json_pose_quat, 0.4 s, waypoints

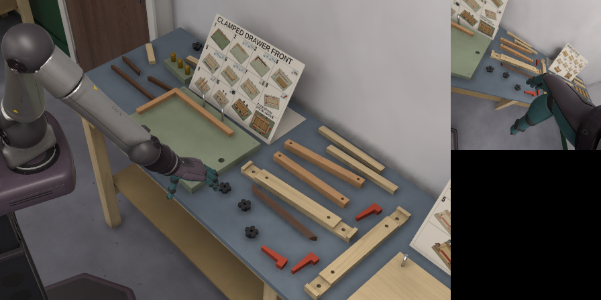R 415 -216 249, 0 0 -100, 100 0 0, 96, tips 15 -12 123, 21 106 124, 4 106 125, -13 107 122, -28 104 102. Base. Camera 73 -1204 1440, 29 64 -71, 91 -41 0
{"arm": {"position": [0.415, -0.216, 0.249], "rotation": [0.001, -0.707, -0.707, 0.000], "gripper": 0.096, "thumb": [0.015, -0.012, 0.123], "index": [0.021, 0.106, 0.124], "middle": [0.004, 0.106, 0.125], "ring": [-0.013, 0.107, 0.122], "little": [-0.028, 0.104, 0.102]}, "base": [0.000, 0.000, 0.000]}

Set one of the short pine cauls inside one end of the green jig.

{"arm": {"position": [0.415, -0.216, 0.222], "rotation": [0.000, -0.707, -0.707, 0.000]}}
